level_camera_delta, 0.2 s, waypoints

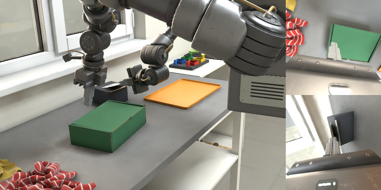R -103 440 1386, -68 35 64, 25 94 -23, 0. L -193 384 1025, -21 97 12, 48 0 88, 0. Base. Camera 547, -1 34 94, 100 4 0

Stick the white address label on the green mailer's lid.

R506481492500500500501 L500500500500500500501 B500500500
